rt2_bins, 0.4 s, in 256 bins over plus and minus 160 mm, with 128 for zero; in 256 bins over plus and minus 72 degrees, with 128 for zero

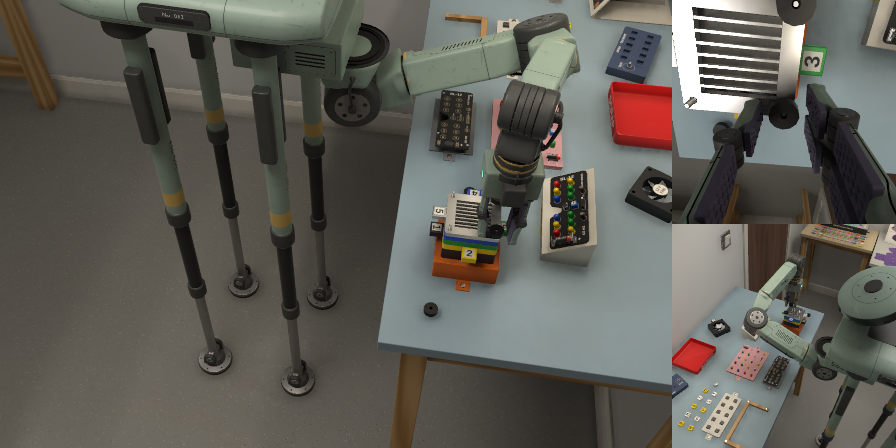R 527 -302 132, 0 0 -100, 99 15 0, 34. Base. Camera 443 -1081 1025, -15 63 -77, 98 22 0

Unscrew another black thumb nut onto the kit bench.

0 128 128 127 128 128 117 230 128 128 128
